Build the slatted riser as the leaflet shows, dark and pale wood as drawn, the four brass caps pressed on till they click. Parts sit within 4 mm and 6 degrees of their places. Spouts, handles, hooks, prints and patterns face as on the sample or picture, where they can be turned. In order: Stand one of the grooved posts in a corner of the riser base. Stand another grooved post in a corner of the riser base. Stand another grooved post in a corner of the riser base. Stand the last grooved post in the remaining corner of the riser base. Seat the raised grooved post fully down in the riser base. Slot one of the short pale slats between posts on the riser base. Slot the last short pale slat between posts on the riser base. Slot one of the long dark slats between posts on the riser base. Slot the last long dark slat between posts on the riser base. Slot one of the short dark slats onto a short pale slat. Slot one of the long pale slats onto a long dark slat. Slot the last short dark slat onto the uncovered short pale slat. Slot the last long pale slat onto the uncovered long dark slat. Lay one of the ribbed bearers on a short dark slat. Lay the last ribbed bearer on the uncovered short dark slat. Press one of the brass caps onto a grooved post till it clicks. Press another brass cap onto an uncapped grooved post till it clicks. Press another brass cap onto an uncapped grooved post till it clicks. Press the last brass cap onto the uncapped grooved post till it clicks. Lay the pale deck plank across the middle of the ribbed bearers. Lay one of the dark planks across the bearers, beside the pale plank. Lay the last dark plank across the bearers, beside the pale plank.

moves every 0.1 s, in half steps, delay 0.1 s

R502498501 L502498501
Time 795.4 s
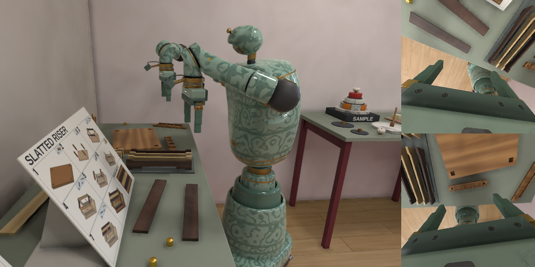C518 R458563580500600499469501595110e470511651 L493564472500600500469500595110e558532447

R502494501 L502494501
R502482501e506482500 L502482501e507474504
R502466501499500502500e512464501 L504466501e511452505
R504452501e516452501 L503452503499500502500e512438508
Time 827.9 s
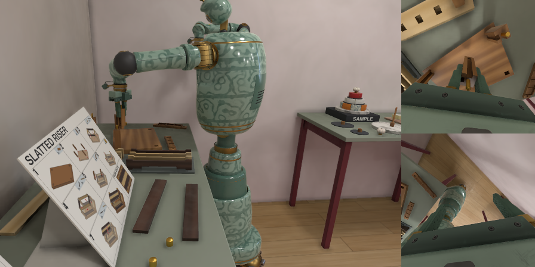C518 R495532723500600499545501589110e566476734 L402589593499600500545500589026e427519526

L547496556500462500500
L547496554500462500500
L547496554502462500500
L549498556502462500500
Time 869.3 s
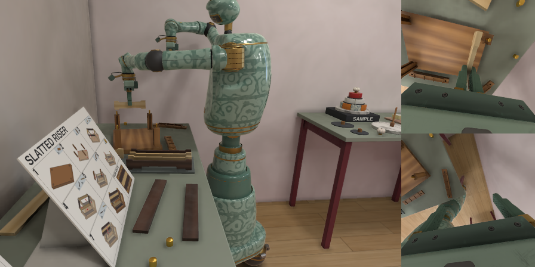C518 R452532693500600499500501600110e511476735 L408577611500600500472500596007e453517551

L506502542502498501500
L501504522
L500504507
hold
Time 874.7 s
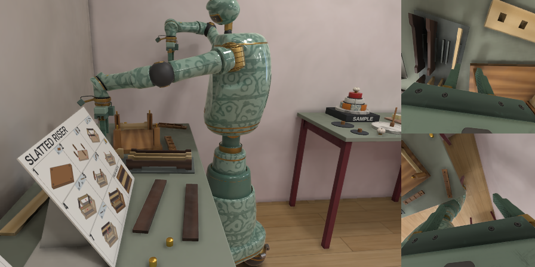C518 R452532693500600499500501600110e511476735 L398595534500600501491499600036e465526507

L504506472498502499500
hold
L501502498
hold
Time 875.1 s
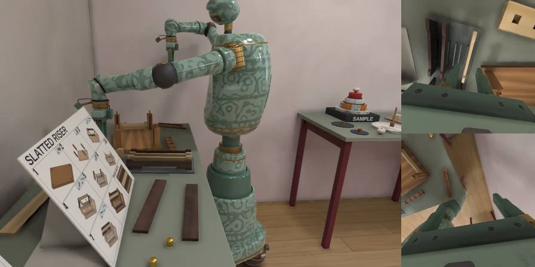C518 R452532693500600499500501600110e511476735 L399596527500600501493499600036e467527504

hold
hold
L500514500
L499532502
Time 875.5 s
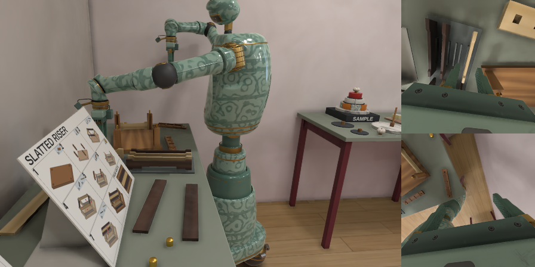C518 R452532693500600499500501600110e511476735 L399596527500600500493500600036e467527504

L499552502
L500562500
L503556499501500503500
L501540498
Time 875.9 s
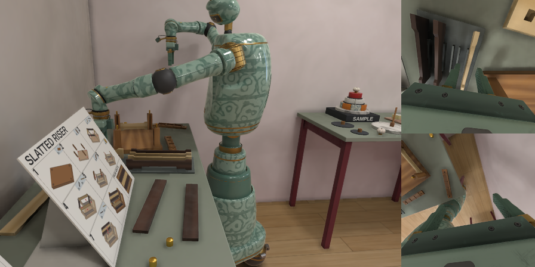C518 R452532693500600499500501600110e511476735 L399608527500600501493499600036e466532508

L501524498
L499510502
hold
L502500501
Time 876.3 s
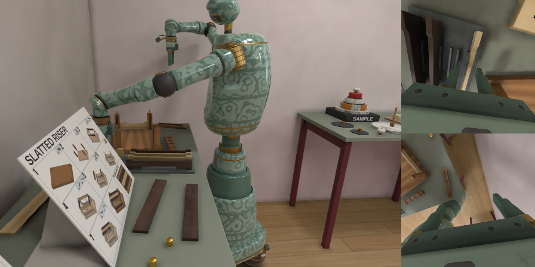C518 R452532693500600499500501600110e511476735 L399613527499600501493499600036e467536509

L503500499500500500464
hold
hold
hold
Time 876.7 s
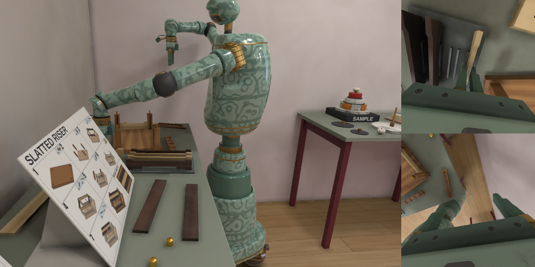C518 R452532693500600499500501600110e511476735 L399613527499600501493499600007e467536509

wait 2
L500484500
L500464500
L502436501
L506414506500498500500
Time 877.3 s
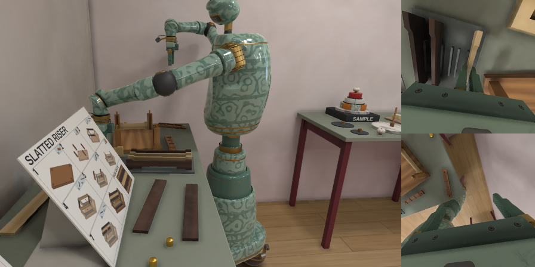C518 R452532693500600499500501600110e511476735 L399609527499600501493499600007e467534508

L523408520500494500500e509448464
L541414537501490498500e515448462
L559432554501488498500e516458468
L568444566501486498500
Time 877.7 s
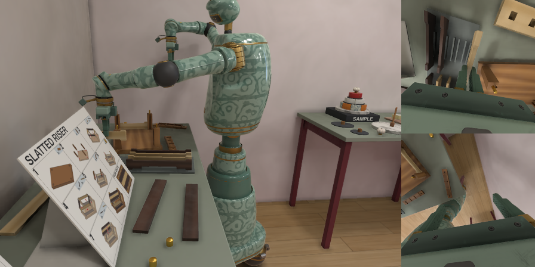C518 R452532693500600499500501600110e511476735 L403591531498600501489499599007e469524500

L573450569501484498500
L573454569501484498500
L569460565499484497500
L562468556502486497500
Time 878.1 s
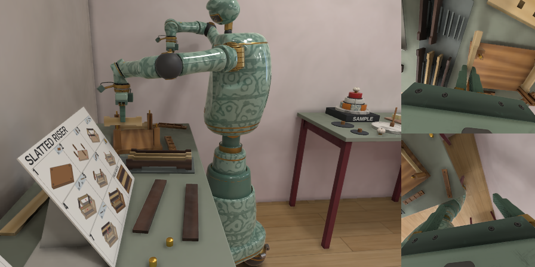C518 R452532693500600499500501600110e511476735 L418580545498600500478499598007e472517495

L547486543501490498500
L528506528501494498500
L513512514501496498500
L505508503
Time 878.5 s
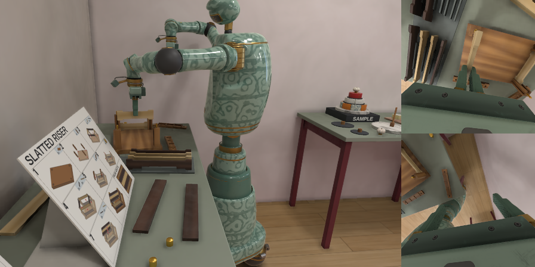C518 R453532693500600499500501600110e511476735 L428577554499600500471499596007e472514496

hold
hold
L502500501
hold
hold
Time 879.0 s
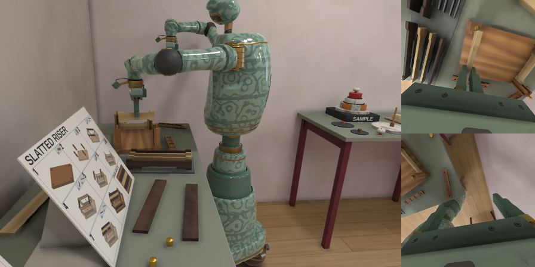C518 R452532693500600499500501600110e511476735 L428578555500600501470499595007e472515496

hold
L501510498
L501524498
L503534499
L503536499
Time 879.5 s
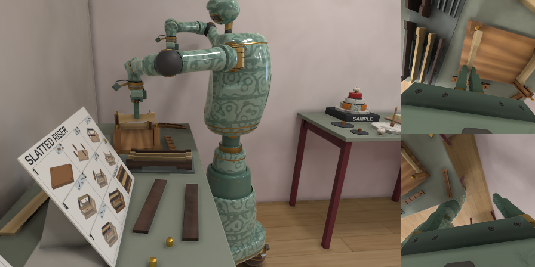C518 R453532693500600499500501600110e511476735 L428581554500600501470499595007e472516496

L503530499
L500520500
L500512500
L500506500
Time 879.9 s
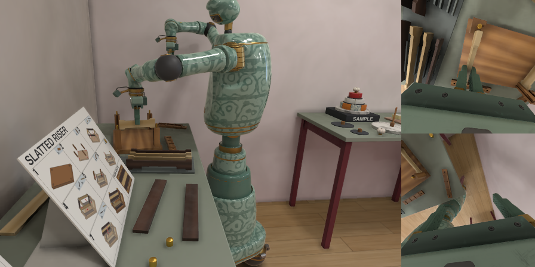C518 R452532693500600499500501600110e511476735 L429588554500600501470499595007e472520496

L500506500499500502500
hold
L502498501
hold
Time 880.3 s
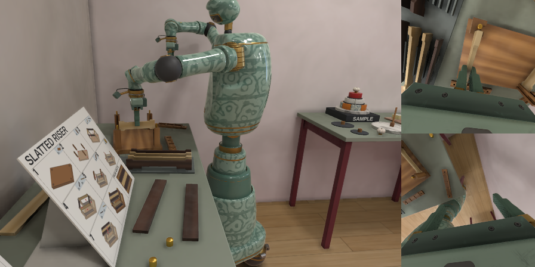C518 R452532693500600499500501600110e511476735 L429589554500600500470500595007e472520497

L502500501
L500512500
L500528500
L500546500
L502560501
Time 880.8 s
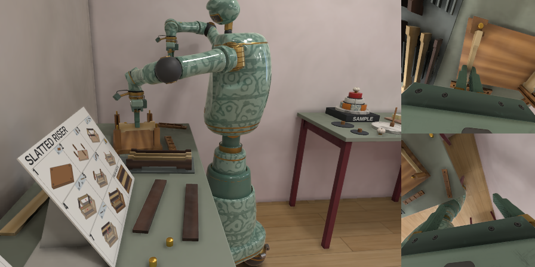C518 R453532693500600499500501600110e511476735 L429592554500600500470500595007e472522497

L502566501
L502562501
L502548501
L503530499
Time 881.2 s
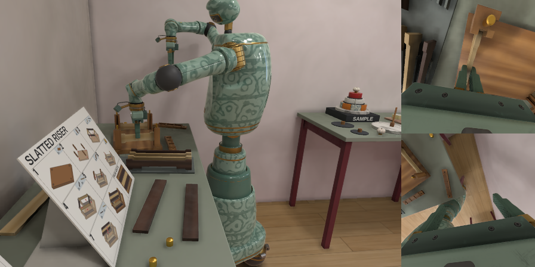C518 R452532693500600499500501600110e511476735 L429605554500600500470500595007e472529499

L503516499
L502508501500500500529
hold
hold
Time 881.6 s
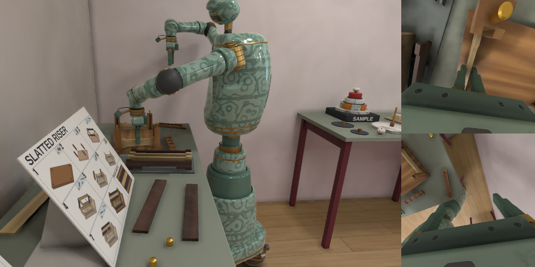C518 R452532693500600499500501600110e511476735 L429610555499600500470499595028e472532500

hold
hold
hold
hold
L501486498
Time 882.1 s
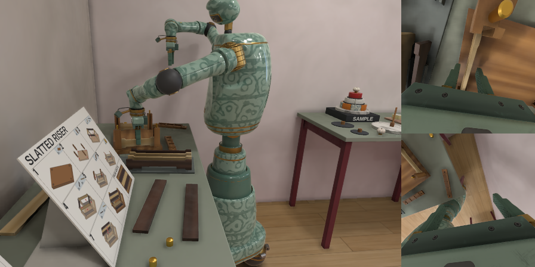C518 R452532693500600499500501600110e511476735 L429610555500600500470500595036e472532500

L501470498
L507448492500502500500
L519432483500506500500
L538436462500510500500
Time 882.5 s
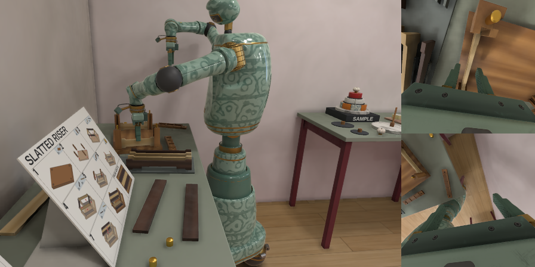C518 R452532693500600499500501600110e511476735 L429604554499600500471500596036e472529498

L557452445500514500500
L568468433501518498500
L569478431499520497500
L563484437499518497500
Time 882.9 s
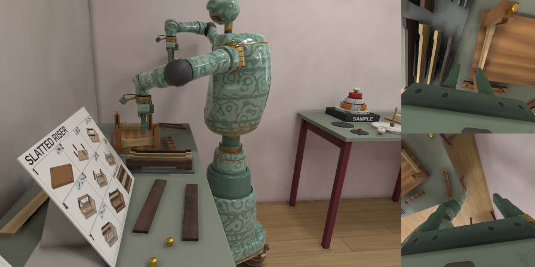C518 R453532693500600499500501600110e511476735 L440593543499600501480499598036e483522486

L555486448498514499500
L541494461500510500500
L528500472501508498500
L513502485
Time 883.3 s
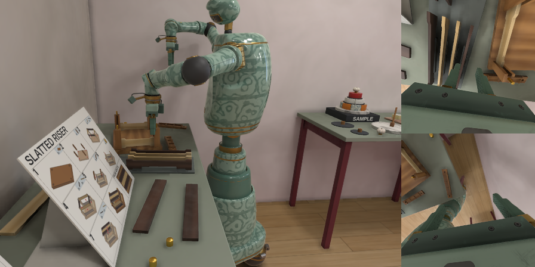C518 R453532693500600499500501600110e511476735 L451590532499600501491499600036e497519477

L505502496
L502502501
hold
hold
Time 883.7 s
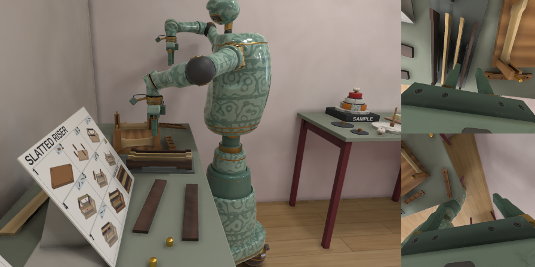C518 R452532693500600499500501600110e511476735 L453591530500600501493499600036e499519476

L507510500
L516526500
L527546501
L531562502
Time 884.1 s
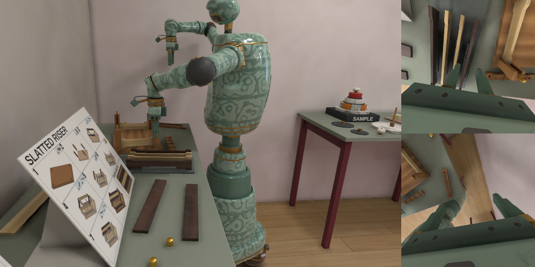C518 R452532693500600499500501600110e511476735 L454594530500600501493499600036e500520476

L522568501
L509566500
L502554501
L502538501
